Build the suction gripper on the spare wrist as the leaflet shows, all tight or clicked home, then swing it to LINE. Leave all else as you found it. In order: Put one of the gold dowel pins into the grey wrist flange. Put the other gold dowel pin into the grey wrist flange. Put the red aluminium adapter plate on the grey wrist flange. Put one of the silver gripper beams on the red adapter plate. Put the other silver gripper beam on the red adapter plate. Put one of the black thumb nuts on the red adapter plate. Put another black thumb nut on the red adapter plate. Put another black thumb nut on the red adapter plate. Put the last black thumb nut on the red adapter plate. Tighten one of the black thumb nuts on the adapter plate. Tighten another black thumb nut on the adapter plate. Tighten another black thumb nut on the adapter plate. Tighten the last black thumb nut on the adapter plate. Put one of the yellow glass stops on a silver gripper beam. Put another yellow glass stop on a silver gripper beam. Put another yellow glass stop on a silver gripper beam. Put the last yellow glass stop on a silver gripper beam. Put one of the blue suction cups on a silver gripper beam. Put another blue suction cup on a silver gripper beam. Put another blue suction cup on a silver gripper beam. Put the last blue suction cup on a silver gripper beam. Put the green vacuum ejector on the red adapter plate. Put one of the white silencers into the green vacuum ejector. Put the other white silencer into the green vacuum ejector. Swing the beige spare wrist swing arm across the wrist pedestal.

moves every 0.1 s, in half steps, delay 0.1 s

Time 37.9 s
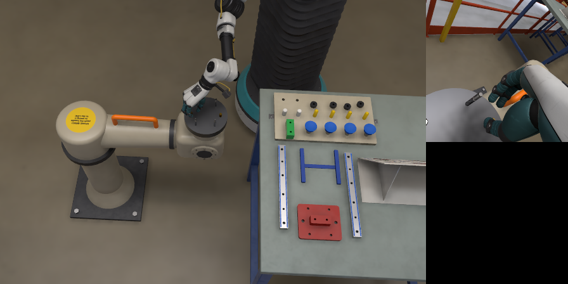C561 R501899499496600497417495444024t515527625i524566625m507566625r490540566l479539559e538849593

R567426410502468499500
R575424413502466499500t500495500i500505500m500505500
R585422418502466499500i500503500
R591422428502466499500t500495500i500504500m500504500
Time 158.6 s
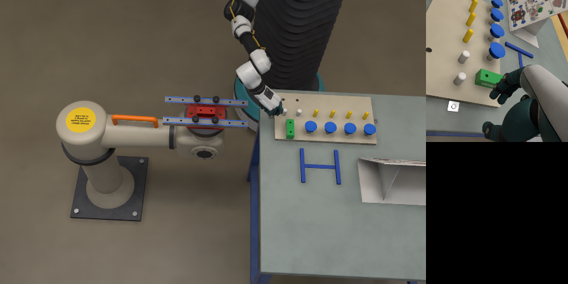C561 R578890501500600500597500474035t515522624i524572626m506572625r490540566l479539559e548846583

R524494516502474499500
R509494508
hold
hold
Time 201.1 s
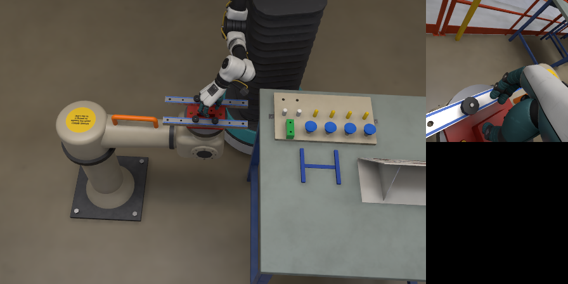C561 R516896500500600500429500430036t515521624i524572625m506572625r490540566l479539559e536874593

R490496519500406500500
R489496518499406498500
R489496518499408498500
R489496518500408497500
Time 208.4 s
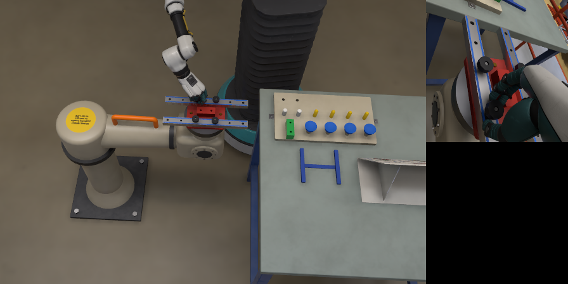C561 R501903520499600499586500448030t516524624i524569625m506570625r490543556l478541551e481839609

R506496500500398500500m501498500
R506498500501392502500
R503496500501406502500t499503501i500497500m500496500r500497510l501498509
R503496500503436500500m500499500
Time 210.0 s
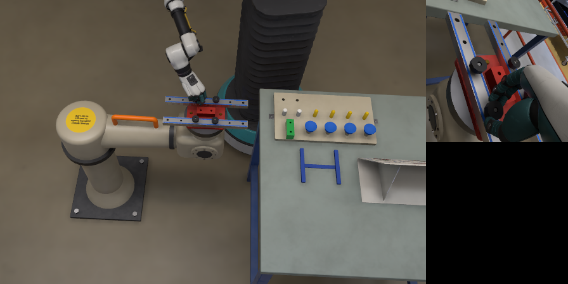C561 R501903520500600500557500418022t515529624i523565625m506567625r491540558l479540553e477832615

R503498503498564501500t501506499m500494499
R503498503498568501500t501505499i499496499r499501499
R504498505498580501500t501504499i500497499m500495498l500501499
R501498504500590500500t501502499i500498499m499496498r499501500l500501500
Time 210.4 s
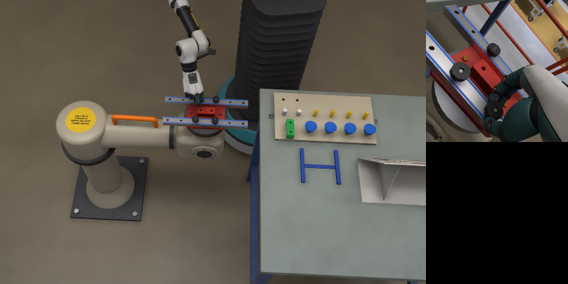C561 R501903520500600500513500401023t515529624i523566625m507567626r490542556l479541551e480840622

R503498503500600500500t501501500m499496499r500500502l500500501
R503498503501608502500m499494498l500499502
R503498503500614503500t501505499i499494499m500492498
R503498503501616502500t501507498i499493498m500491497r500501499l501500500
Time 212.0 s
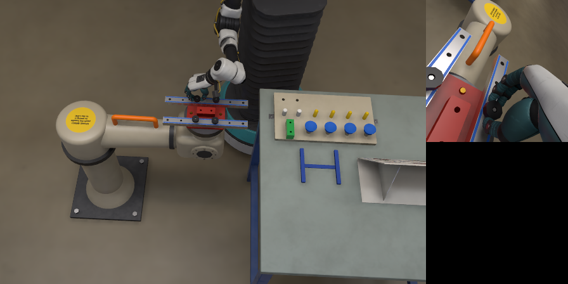C561 R502903520500600499401500512025t517527624i524566625m507567626r490542557l478542552e533874595

R501498504500436500500t500496500i500504500m500504500l500500499
R501498504500404500500
R501496504501390502500
R501496504500386500500t499499500r500499502l500500501
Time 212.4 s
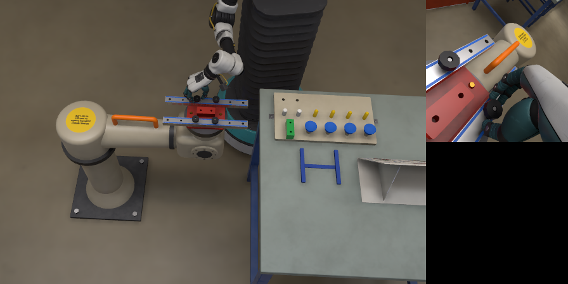C561 R502903520500600500409500457032t517524624i524570626m507571626r490542556l478542551e523875609

R501496502498388501500
R501496502497388500500r500497503l501497503
R503496500499388498500r500498503
R503494500502390499500r500500502l501498503
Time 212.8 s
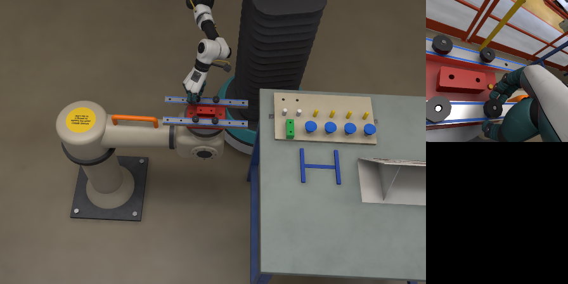C561 R501903521499600500465500406033t516523624i524571626m507571626r490540559l478539554e496859623

R503494500500400500500r500500501
R502494499499408498500r500501501
R502496499499418498500m500500499r500500501l500501501
R502496499499428498500
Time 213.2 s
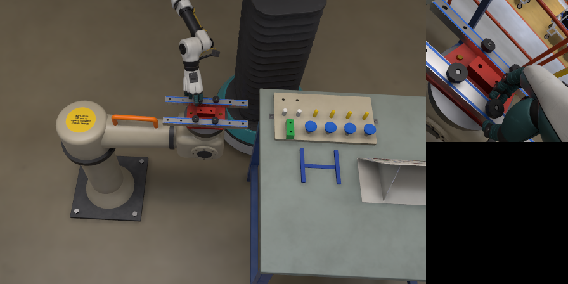C561 R501903521499600500528500404033t516523624i524571626m507572626r490540561l479539555e478836620

R502496499500434500500r500500501
R500496497500434500500
R500496497500432500500
R502496499502430499500
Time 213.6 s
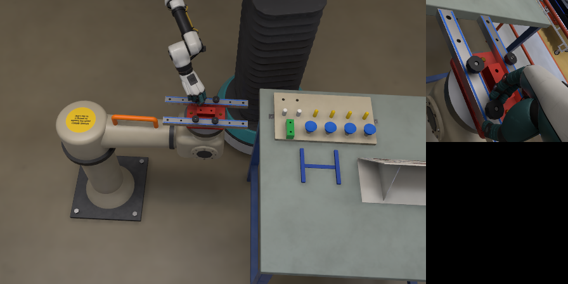C561 R501903520499600500567501426033t516523624i524571626m507571625r490540562l478540556e477833614

R503496500502424499500
R503496500500414500500r500500502l500500502
R503496500500402500500t499499500
R504496499500394500500
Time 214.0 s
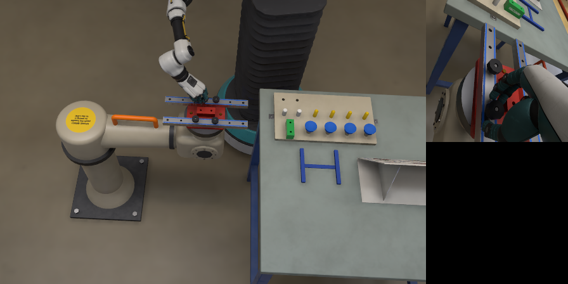C561 R501903520500600499597500474033t516523624i524571626m507571625r490540563l478540557e486845602

R504498499501398502500t499504500i500495500m500496500r500500503l501499502
R506498500501426502500
R504496502503460503500m500496500
R500496503503490503500t500503499m500499499
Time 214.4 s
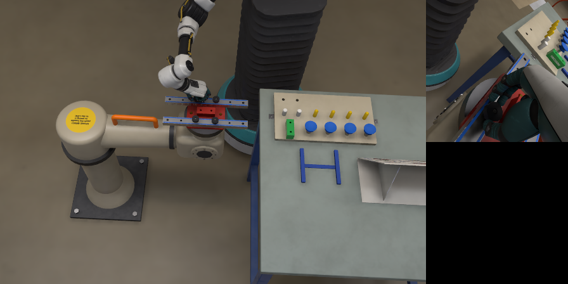C561 R502903520501600499597500526027t515525624i524566626m507567625r491540566l479539559e499851587

R498496504501514502500t501510498i499496499m500497499r499500497l500501498
R500498503500554500500t501516496i499493498m499495498l501500497
R501498504500586500500t501516496r500500497l501500497
R501496504500604500500t502513496r500500497l501500497
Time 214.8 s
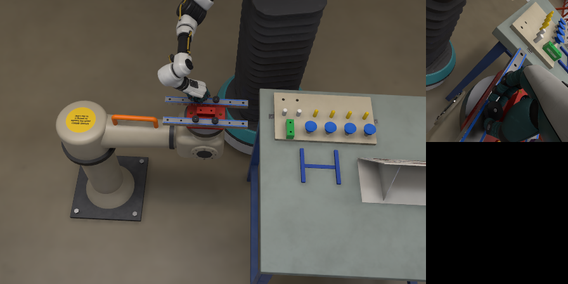C561 R501903520500600500600500496022t514528624i524565625m506566624r490540563l479539557e492849595

R501496504500604500500t502513497i499492498m500494499r500500497
R503496503500594500500t503511498r500500497l500500498
R503498503498582501500t503509498i499492498r500500497l500500498
R503498503498576501500t503507498i499494498m500495498l500500498
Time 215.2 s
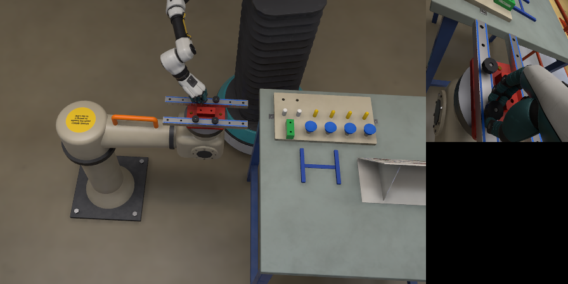C561 R501903520499600501577501437022t514529624i524565625m506567625r490540560l479539554e479837611

R503498503497570500500t502505499i499496499m500497499r500501497l500501498
R503498503499566498500t502503499i499497499m500498499r500501499
R503498503500566500500t502502499r500502500l500501500
R503498503500568500500i499496499m500497499
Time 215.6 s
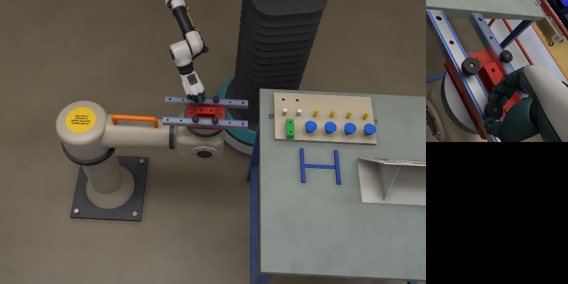C561 R501903520500600500541500409024t515528624i524566625m506567625r490541558l479540552e477833618

R503498503498576501500t502504499i499494499m500495499
R503498503498586501500t502509498i498492498m500493498r499501499l500501500
R503498503498596501500t502512497i498490497m500492497l500501499
R503498503500606500500r500501498
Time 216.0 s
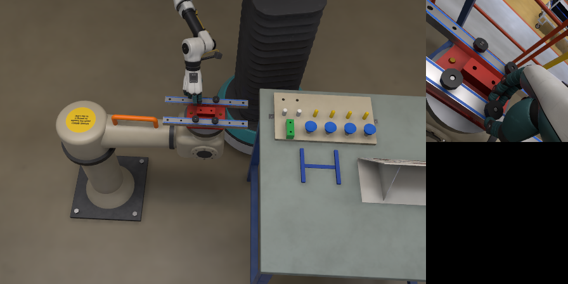C561 R501903520500600500486500401022t516529623i524566626m506567625r490542558l478541552e487850624

R503498503501614502500t501510498
R503498503501616502500t500509498m500493498l500500499
R503498503501614502500m500494498
R503498503501614502500t499508498i499493498
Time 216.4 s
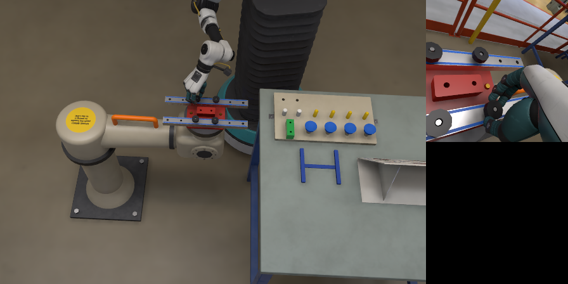C561 R502903520501600499421500439022t516529624i524566625m506566625r490543556l478541551e516872615

R501498504501616502500t499507498m500495498
R503498503503616503500i499494499
R504498505503588503500t499507499i498493499m500496499
R504496505501546502500
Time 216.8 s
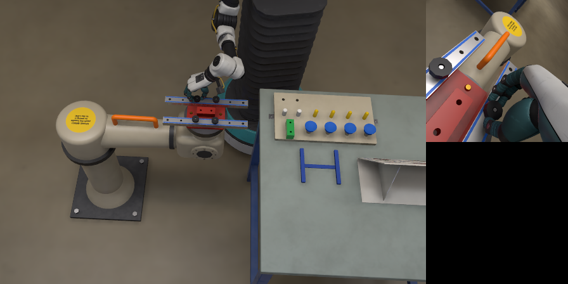C561 R502903519500600499400500507023t516528624i524566626m507566624r490543556l478541551e532875596

hold
Rt500506498i499495498m500496499
Rt499504499i499496499m500498499
Rt499502499i500497499
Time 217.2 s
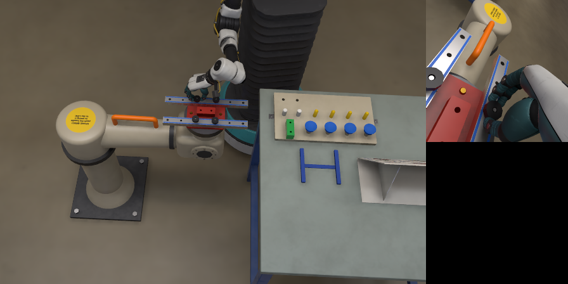C561 R502903520500600499401500513023t516528624i524566626m507566625r490543556l478541551e533874595

R504498505501496502500t499501500i500499500m500499500
R502498506501484502500t500499500i500501500m500501500
R502498506500448500500t500497500i499503500m500503500
R501498504500412500500t500495500i499504500m500505500
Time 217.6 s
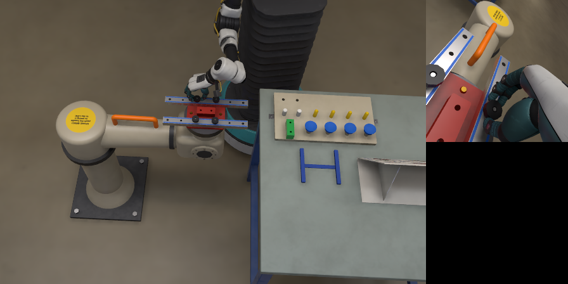C561 R502903520500600500400500499026t516527624i524568626m507568625r490543556l478541551e531875599

R501496504500392500500m500504500
R500494503500386500500i500503500m500501500r500500501l500500501
R501496502500384500500i500501500r500499502l500500503
R503496500498386501500t499500500r500498506l500499503
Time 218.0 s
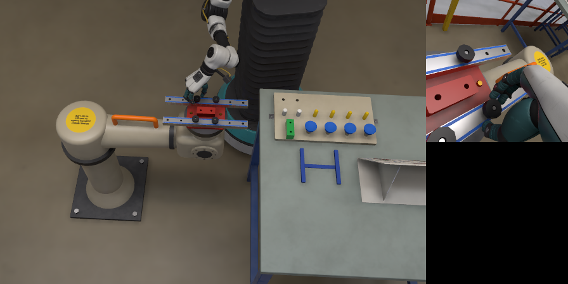C561 R501903520500600501428500431034t516523624i524572626m507571625r490543557l478541552e513871616

R503496500497388500500r500499504l501498505
R506494500499390498500l501499503
R506494500500396497500i500499499r500500502l500500503
R504494499499404498500l500500502
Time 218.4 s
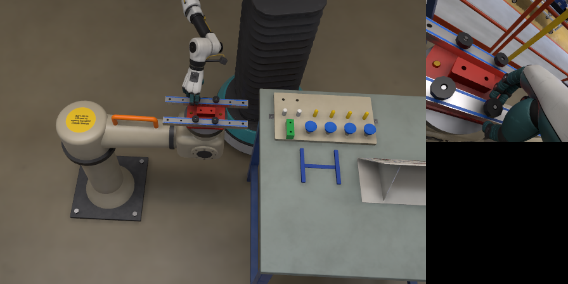C561 R501903521499600500493500400034t515523624i524572626m507571625r490541562l478540557e486848623

R504496499499414498500r500500502
R503496497499424498500r500500502
R503496497500430500500i500499500m500500501l501500501
R502494499500432500500
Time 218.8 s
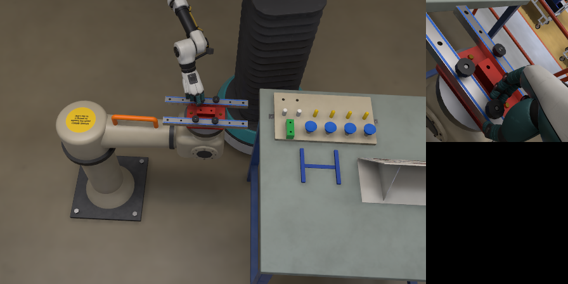C561 R501903520499600500546500411033t515523624i524571625m507571625r490541564l478540558e477833617

R501496502500432500500r500499501
R503496500500430500500l500499501
R504496499502428499500r500499501
R504496499502418499500m500500499
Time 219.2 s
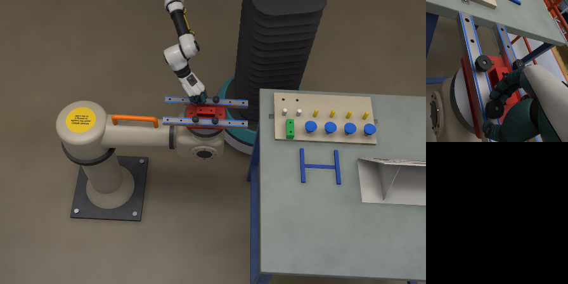C561 R501903520499600500581501442033t515523624i524571625m507571626r490540565l479539559e480838610

R503496500500406500500
R503496500500398500500
R503498500500392500500t500503500i500498500m500497500
R504498499503416500500t500504500i500496500m500496500
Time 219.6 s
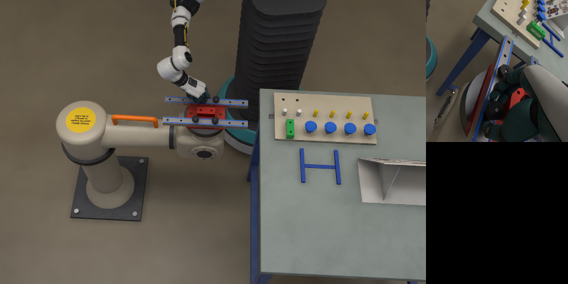C561 R501903520500600499600500505032t515523624i524570625m507571625r490540566l479539560e493850593

R504496499503450500500t500504500m500496500
R500496503503484503500t500502500i499500500m500499500
R501496504500506503500t500510497i499497499m500497498r500501499l500501498
R501498504500542503500t501519494i499493498m499493497r500500497l501500497
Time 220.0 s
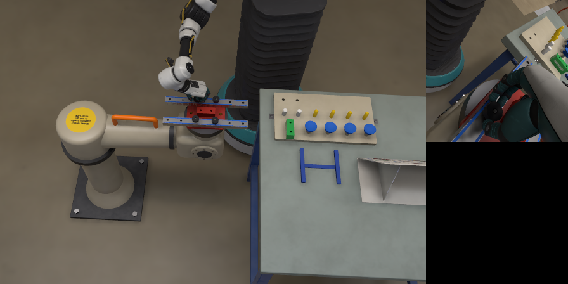C561 R501903520501600500597500525026t516526624i523567625m507567625r490540565l479539559e499851586

R500498503500578503500t502523493i499491498m499491497l501500497
R501496504500600500500r500500497l501501497
R501496504500606500500t502521494i499491498m500490497r500500497l501500497
R501496504500600500500t502519494l500500498
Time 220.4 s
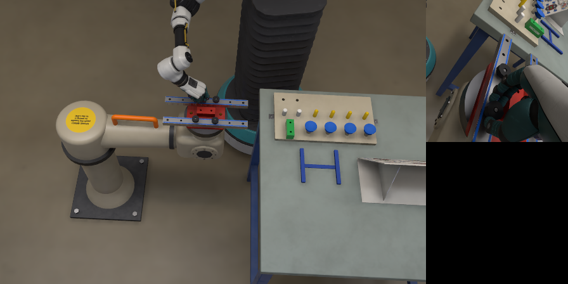C561 R501903520499600500594501466022t515530624i523566625m506567624r491540562l479540555e485844603

R503498503498586501500t502517495r499500497l500500498
R503498503497576500500t502513496i500493498m500492497l500500498
R503498503497572500500t502509498i500495499m500494499r500501497l500501498
R503498503500568500500t502508498i500496499r500501498l500501498
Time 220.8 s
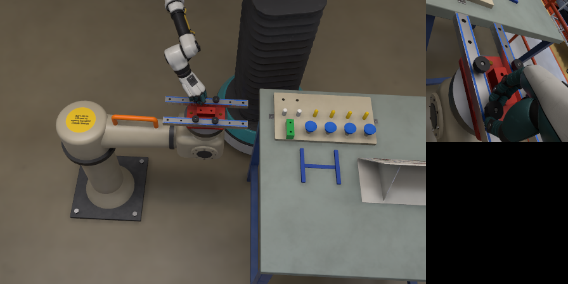C561 R501903520500600500562500422022t515529624i524566625m507567625r490540559l479540553e477833614

R503498503500566500500t502507499i499496499m499495499r500501498
R503498503500568500500t502506499i499496499r500501499l500501499
R504498505498576501500t502505499i499497499
R503498503498586501500t501504499m500496499r500502499
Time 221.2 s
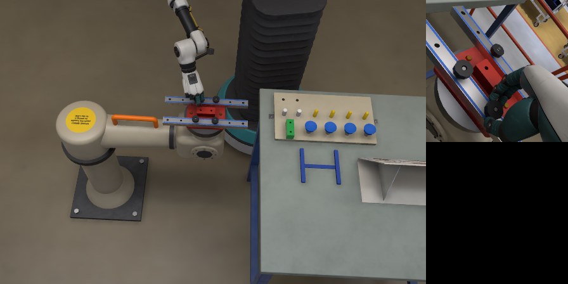C561 R501903520500600500520500402023t516529624i523567625m506568625r490541557l478541551e479838621

R503498503498596501500t501503499
R503498503500604500500m500494498r499501500
R503498503500610500500t500505499i499495499
R501498502501614502500t500506499i499494499m500493498
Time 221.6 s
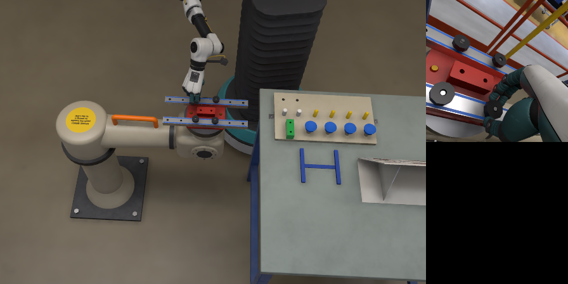C561 R501903520501600499453500412024t517529624i523567625m506568625r490543556l478541551e500862622

R503498503501616502500t500508498i499493499m500493498
R503498503501616502500i499494499
R503498503501616502500t499507498i499496499m499495498r500501499
R503498503501616502500t499505499m499496499
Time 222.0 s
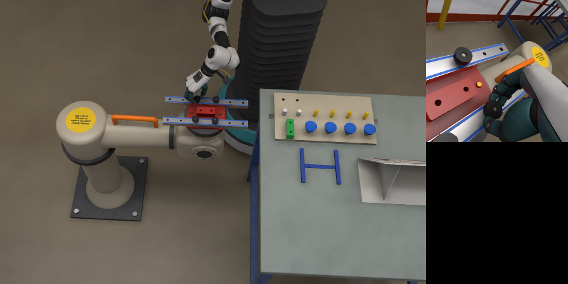C561 R502903520501600499405501469023t517529624i523566625m507567625r490543556l478541551e525875606

R503498503503596503500t499504499i500497499
R504498505503556503500m500496499r500500501
R502498506t499504499
Rr500499501l500500501
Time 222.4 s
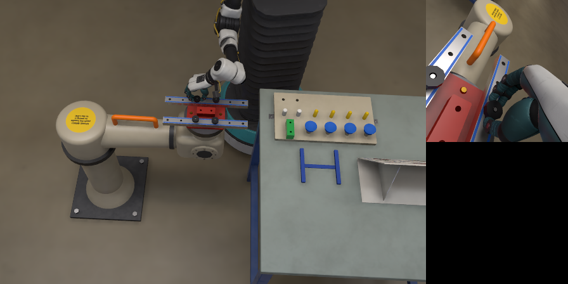C561 R502903520500600500401500513024t517528624i524567625m506567625r490543557l478541551e533874595

Rt499505499
Rt499504499m500497499
R503498503500496500500t499502500i500499500m500499500
R501498504500488500500t500499500i500501500m500501500r500501500l500500499
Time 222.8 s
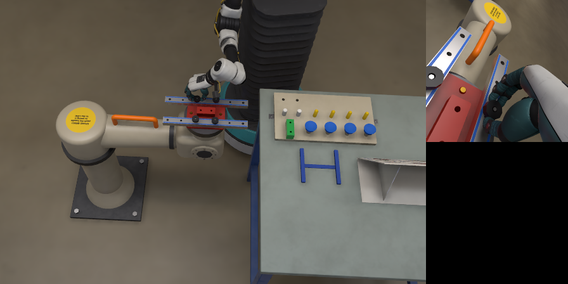C561 R502903520500600500401500512024t517528624i524567625m506567625r490542557l478541552e533874595

R501498504500456500500t500497500i500503500m500503500
R501498504498418501500t500496500i500503500m500504500
R501498504498396501500m500503500
R500494503498388501500i500501500m500501500
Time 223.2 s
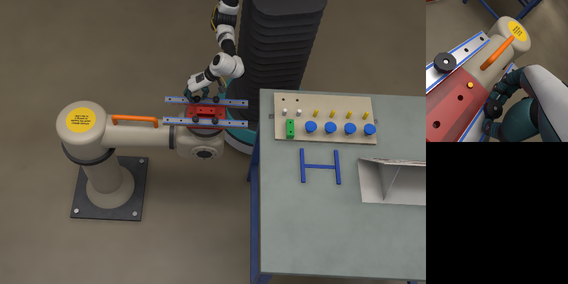C561 R502904520500600500406500466031t517524624i524570625m506571625r490543557l478541551e525875607

R500494503498388501500t500499500r500499501l501500501
R501494502499388498500t499499500r500500502l501499504
R503496500499388498500r500497504l501499503
R503496500499388498500r500498504
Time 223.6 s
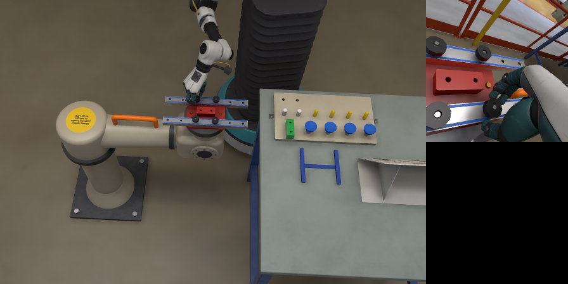C561 R501903520499600500456500410032t516523624i524571625m506571625r490542559l478540554e500863622

R503496500499396498500t499499500r500498503l500500502
R504494499499404498500r500500502
R504494499499414498500r500500502
R503494497499424498500r500500502l500500502
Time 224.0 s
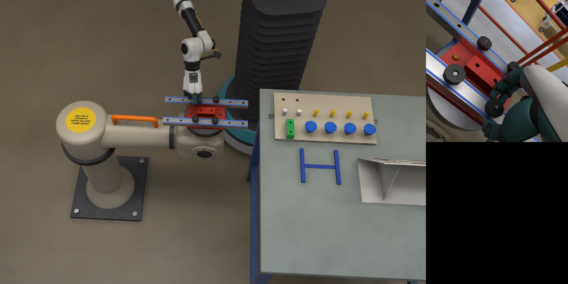C561 R501904521499600500521500402034t515523624i524571625m506571625r490541563l478540556e480839621

R500496497500430500500
R500496497500434500500
R502496499500432500500l501499501
R502496499502430499500
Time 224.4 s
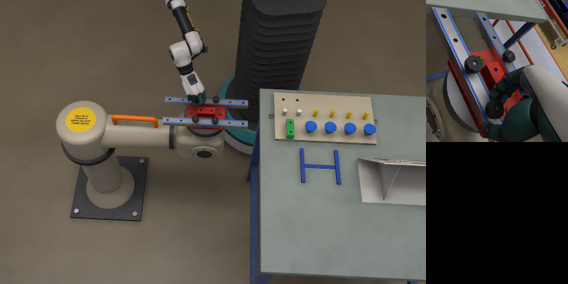C561 R501903520499600500563501422033t515523624i524571625m506571625r490540564l478540558e477833615

R503496500502426499500
R503496500500418500500
R503496500500406500500
R504496499502398499500
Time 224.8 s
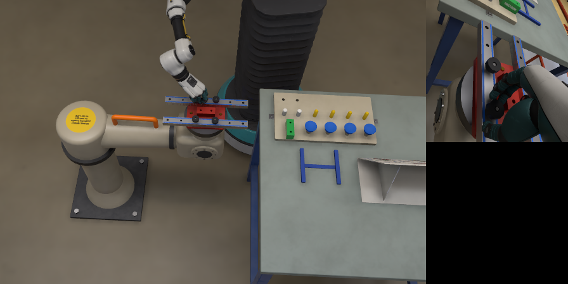C561 R501903520499600499595501467033t515523624i524571625m506571625r490540564l479539558e485844604

R504496499502392499500t500502500i500498500r500500502l500500502
R504496499501412502500t500505500i500495500
R504496502501446502500t500501500i499500500l500500501
Rt500510498i499496499m500494499r500500499l500500499
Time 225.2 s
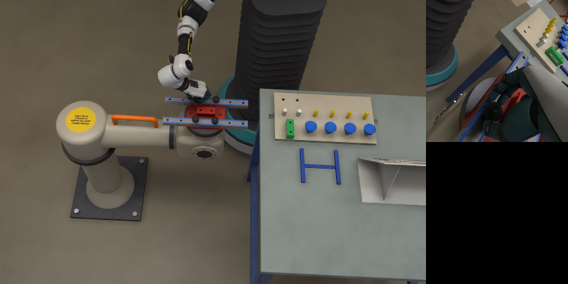C561 R502903520501600499597499525029t516525625i524568625m506571625r490540566l479539560e499851587

R500498506501504502500t501521494i499491498m500488497r500500497l500500497
R500498503501538502500t502529490i499486496m499485495l501500497
R503498503500576503500t503526491i499490497m499490496r500500497
R501496504498600501500t502518494i499494498m500492497r500500497l501501498
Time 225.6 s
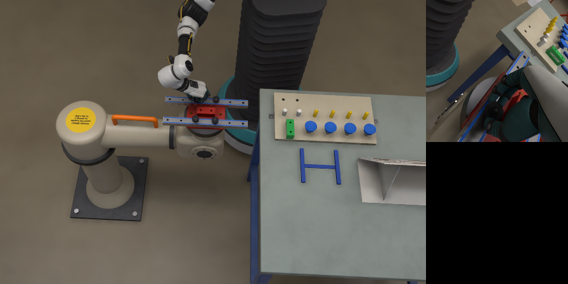C561 R501903520499600500600501503021t515529624i524564624m506566624r490540563l479539557e494850593

R501496504498606501500t502514496i499495499m500493498l501501498
R501498504499598498500t502512497i499496499m500494498r500500497l500500498
R503498503499586498500t502509498m500494498r500500497l500500498
R503498503500576500500t502508498i499496499m500495498l500500498
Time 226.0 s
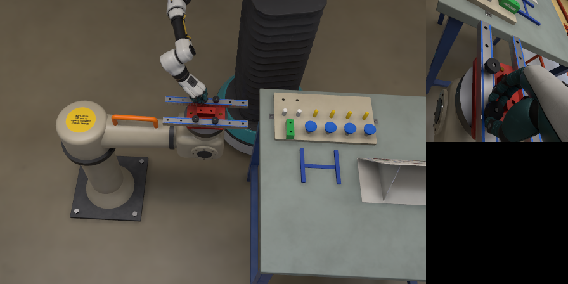C561 R501903520500600500580500440022t514529624i524565625m506567625r490540560l479540554e480838610

R501498502500572500500t502506499m500495499r500501497l500501498
R501498502500570500500i499497500l500501498
R503498503498568501500i499496499m500494498
R503498503498568501500m500494498r499501499l500501499
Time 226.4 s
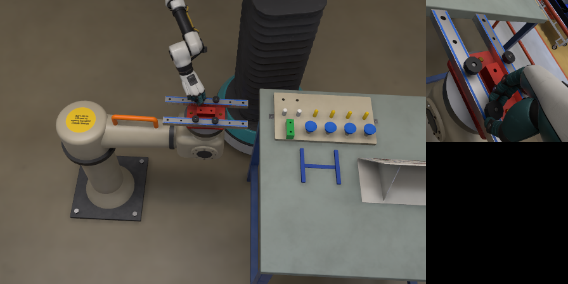C561 R501903520500600501544501410023t515529624i524566625m506568625r490541557l479541552e477833617

R503498503498574501500t502505499i499496499m500495499
R503498503498584501500r500501499
R503498503498594501500t502504499r500501499
R501498502500602500500r500501500
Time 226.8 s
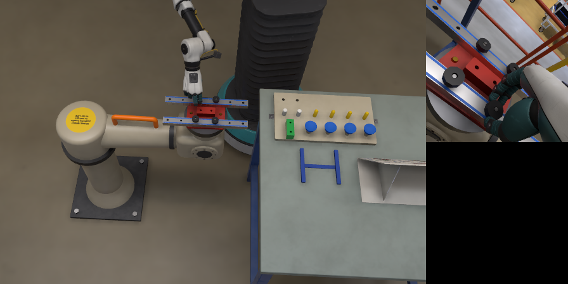C561 R502903520500600500490500400023t516529624i524567625m506568626r490542556l478542551e486849624

R501498502500610500500t501503499i499497499m500495498l500500501
R501500502501614502500t500503499i499496499r500500501
R503498503503616503500
R503498503503616503500t499506499i499495499m500495499
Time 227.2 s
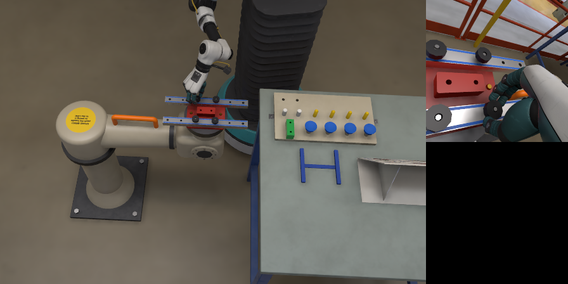C561 R502903520501600499425500434024t517528624i523567625m506567625r490542557l478542552e514871616

R503498503501616502500t499509498i499494499
R503498503501614502500m500494498r500501499l501500499
R501498504501598502500t499508498m500495498
R504498505501558502500t499506499i500496499m500496499
